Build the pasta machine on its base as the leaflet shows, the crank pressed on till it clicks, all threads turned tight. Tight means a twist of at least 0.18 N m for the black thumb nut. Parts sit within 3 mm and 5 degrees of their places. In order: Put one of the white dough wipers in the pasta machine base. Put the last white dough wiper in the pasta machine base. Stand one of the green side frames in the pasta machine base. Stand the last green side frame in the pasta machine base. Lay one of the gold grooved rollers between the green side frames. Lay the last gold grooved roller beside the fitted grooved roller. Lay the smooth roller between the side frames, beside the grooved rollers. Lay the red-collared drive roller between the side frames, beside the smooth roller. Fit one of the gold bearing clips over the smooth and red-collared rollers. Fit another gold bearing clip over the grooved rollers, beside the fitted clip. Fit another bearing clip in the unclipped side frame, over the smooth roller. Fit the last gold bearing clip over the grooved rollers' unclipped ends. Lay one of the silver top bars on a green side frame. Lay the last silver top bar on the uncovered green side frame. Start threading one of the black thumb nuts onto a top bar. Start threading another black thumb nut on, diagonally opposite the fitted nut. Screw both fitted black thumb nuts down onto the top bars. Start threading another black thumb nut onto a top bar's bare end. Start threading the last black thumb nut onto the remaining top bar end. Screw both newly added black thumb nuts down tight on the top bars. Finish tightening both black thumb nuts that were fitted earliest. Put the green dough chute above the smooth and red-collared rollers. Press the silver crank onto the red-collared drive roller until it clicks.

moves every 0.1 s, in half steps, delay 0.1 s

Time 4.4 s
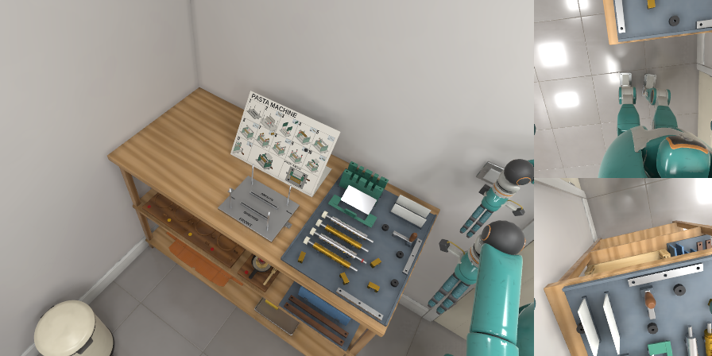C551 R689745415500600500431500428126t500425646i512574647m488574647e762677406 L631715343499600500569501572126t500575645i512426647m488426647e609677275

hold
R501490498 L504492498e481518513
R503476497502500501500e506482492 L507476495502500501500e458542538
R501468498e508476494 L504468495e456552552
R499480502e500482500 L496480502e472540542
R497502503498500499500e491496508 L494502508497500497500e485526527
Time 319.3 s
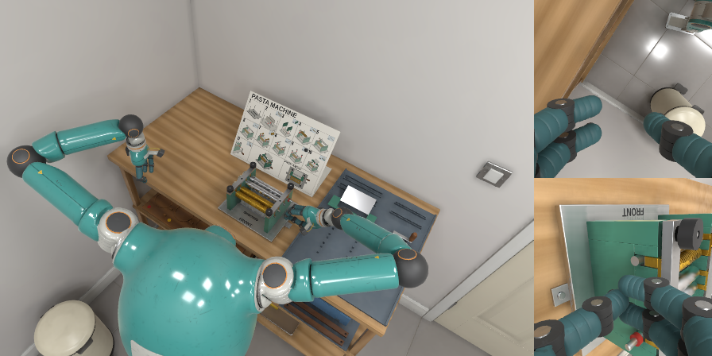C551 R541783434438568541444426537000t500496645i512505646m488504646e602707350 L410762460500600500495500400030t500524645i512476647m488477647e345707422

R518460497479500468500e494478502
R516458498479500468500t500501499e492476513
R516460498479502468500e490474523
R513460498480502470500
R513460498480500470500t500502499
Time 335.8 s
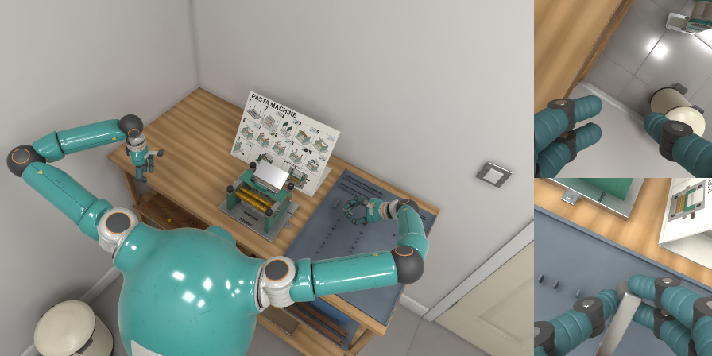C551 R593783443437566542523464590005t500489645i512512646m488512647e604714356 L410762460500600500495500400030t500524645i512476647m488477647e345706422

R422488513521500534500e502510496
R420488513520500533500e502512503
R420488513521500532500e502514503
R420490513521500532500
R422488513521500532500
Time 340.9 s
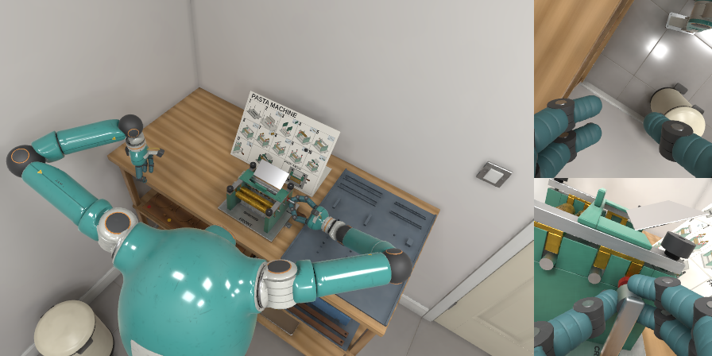C551 R545790453424512563554457573005t500490645i512512646m488512647e605732364 L409762460500600500495500400030t500524645i512476647m488477647e345706422

R502500503
R502502503
R502502503
R501504502
R500506500
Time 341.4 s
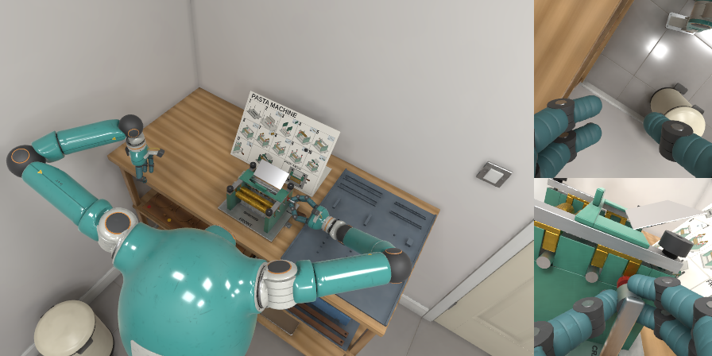C551 R545791454423512563553457573005t500490645i512512646m488512647e605732364 L409762460500600500495500400030t500524645i512476647m488477647e345706422

hold
R500504497
R499502496
R498502494
R499500496
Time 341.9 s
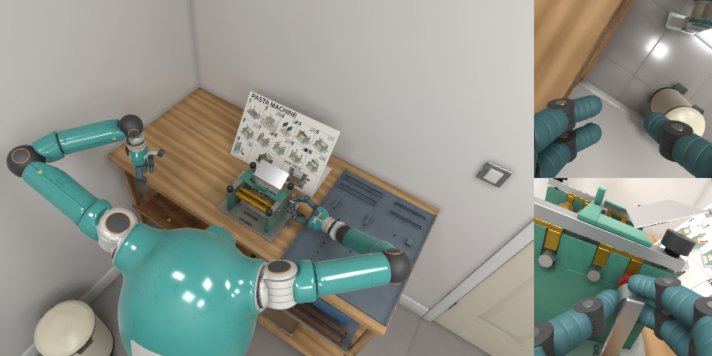C551 R545791453424512563554457573005t500490645i512512646m488512647e605733364 L409762460500600500495500400030t500524645i512476647m488477647e345706422

R498498497
R499496498
hold
R500494500
R501496502
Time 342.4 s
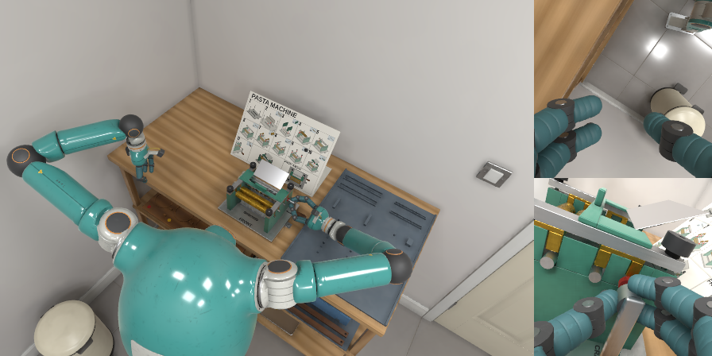C551 R545791453424512564554457573005t500490645i512512646m488512647e605732363 L410762460500600500495500400030t500524645i512476647m488477647e345706422

R501500502
R500504503
R490502507t500527484i500477489
R481500512
R484500509
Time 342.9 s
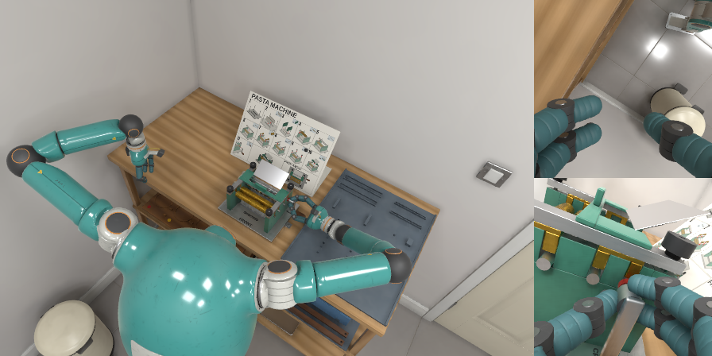C551 R543791455424512563553457573005t500490645i512512646m488512647e605733365 L410762460500600500495500400030t500524645i512476647m488477647e345706422

hold
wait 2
R488500507t500536475i500470483m500469482
R483500510t500537473i500469482m500467481
R478498514t500538473i500469482m500467481
R475498517
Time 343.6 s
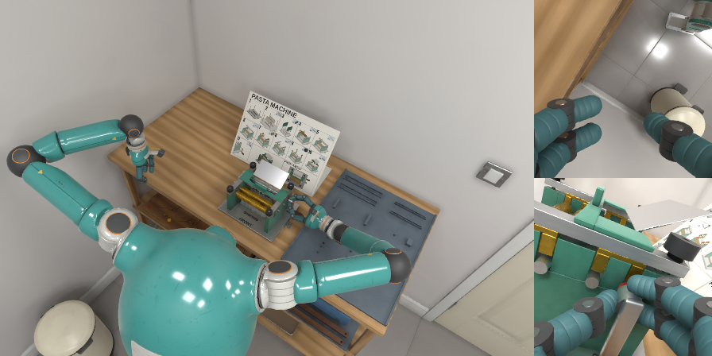C551 R543791455424512564554457572004t500490645i512511645m488512647e604734365 L410762460500600501495501400030t500524645i512476647m488477647e345706422

R470498520
R466498521
R463498523e493508528
R459498526e493508530
R458498527
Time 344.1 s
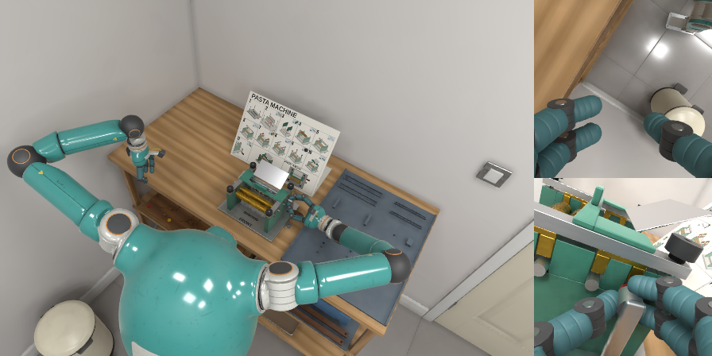C551 R542791455425512565554457572004t500491644i512512645m488512647e604733366 L410762459500600501495501400030t500524645i512476647m488477647e345706422

hold
hold
R470498520
R478498514
R489498508
R497498502
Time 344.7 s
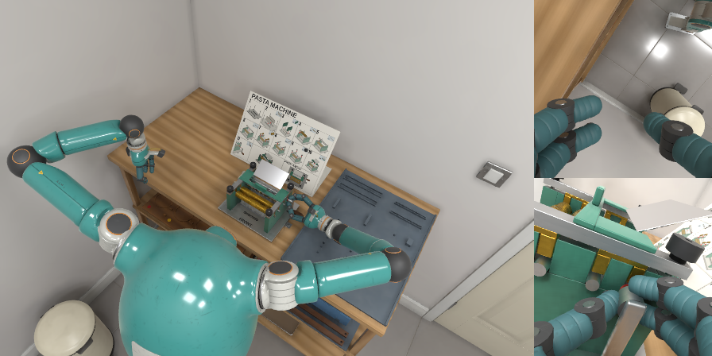C551 R542791455424512564554457572004t500491644i512512645m488512647e604733366 L410762459500600501495501400030t500524645i512476647m488477647e345706422

R502498499
R505498496
R509498496
R511500494t500537473m500466480
R506500495
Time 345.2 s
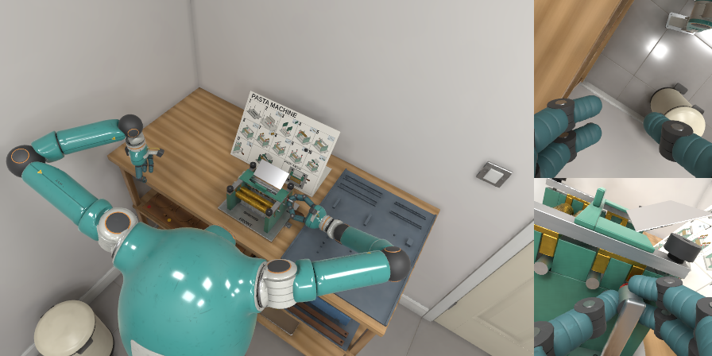C551 R543791455424512563553457573004t500491644i512512645m488512647e604733365 L409762460500600500495500400030t500524645i512476647m488477647e345706422

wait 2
R504502499
R501502502
R498500501
R497500502
hold
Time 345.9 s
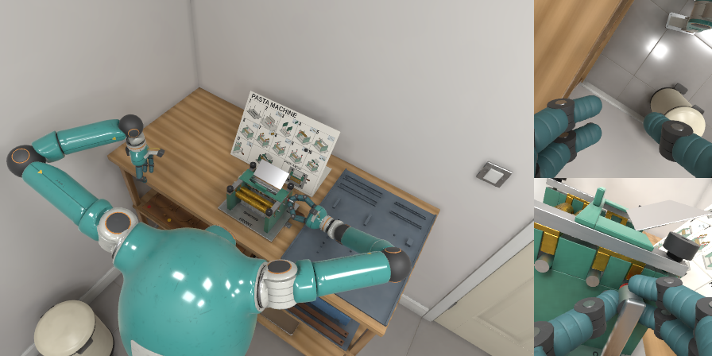C551 R543791455424512564554457573004t500491644i512512645m488512647e605733365 L410762460500600500495500400030t500524645i512476647m488477647e345706422

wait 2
Rt500521489i500483493m500481492
Rt500501500i500499500m500499500
Rt500499500i500501500m500501500
Rt500498500i500502500m500502500
Rt500497499i500503500m500503499
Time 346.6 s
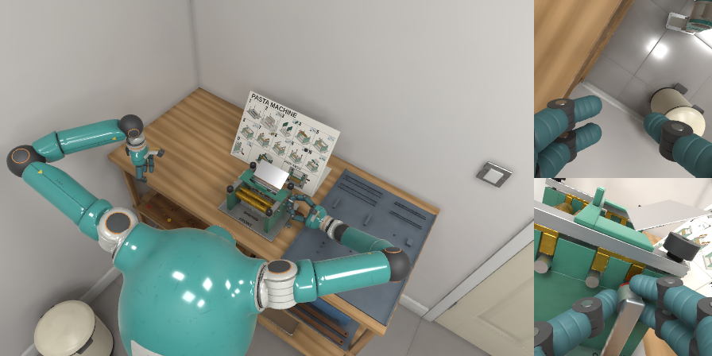C551 R543791455424512563554457573008t500488645i512513646m488514648e604733365 L410762460500600500495500400030t500524645i512476647m488477647e345706422

Rt500492500i500508500m500508499
Rt500489500i500511500m500509498
Rt500492501i500507501m500506499
Ri500502501m500502500
hold
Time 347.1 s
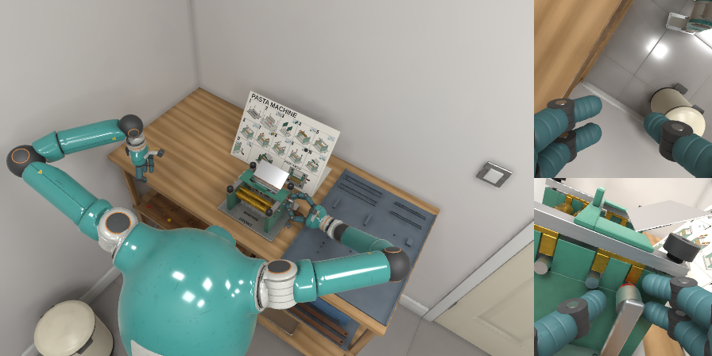C551 R543791455424512563553457573029t500478645i512523646m488523646e604733365 L409762460500600500495500400030t500524645i512476647m488477647e345706422

R512498489m500499500
R531494474
R548480461
R555460453
R549446458
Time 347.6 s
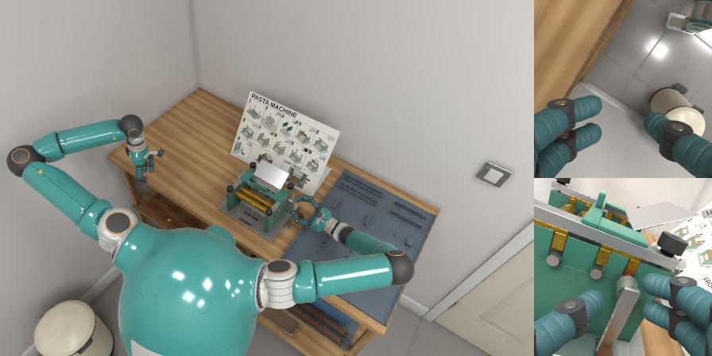C551 R549789450424512564554457573028t500477645i512522647m488522647e605730360 L410762460500600500495500400030t500524645i512476647m488477647e345706422

R536442468
R521456482
R510478493
hold
hold
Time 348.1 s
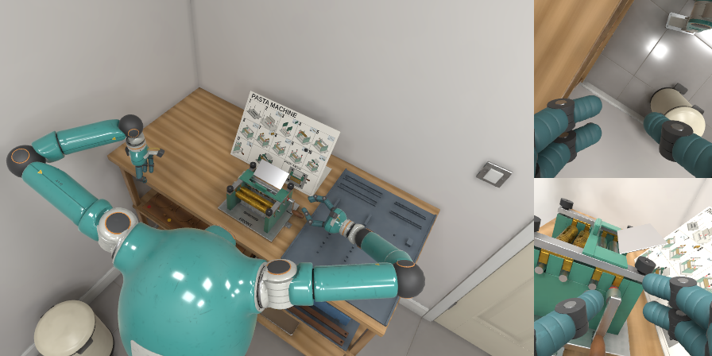C551 R557777443424512564554457573028t500477645i512522647m488522647e605721349 L409762460500600500495500400030t500524645i512476647m488477647e345706422

R500500500
hold
hold
hold
hold
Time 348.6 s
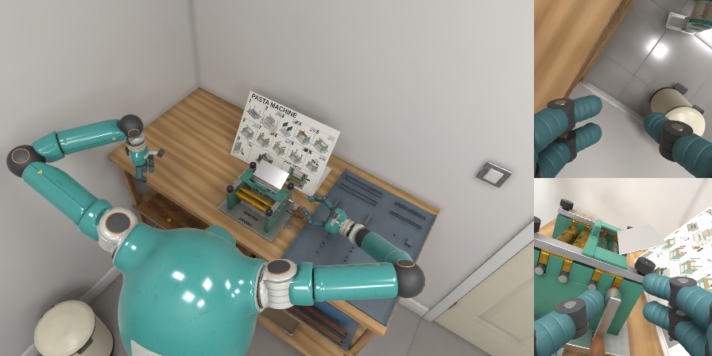C551 R557777443424512563554457573028t500477645i512522647m488522647e605721349 L409762460500600500495500400030t500524645i512476647m488477647e345706422

hold
hold
hold
hold
hold
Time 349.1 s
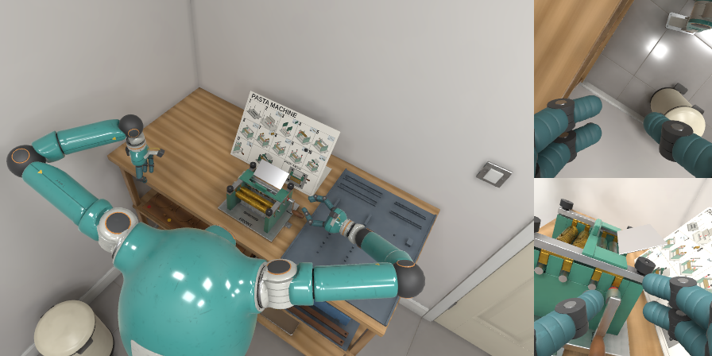C551 R557777443424512563554457573028t500477645i512522647m488522647e605721349 L410762460500600500495500400030t500524645i512476647m488477647e345706422

done
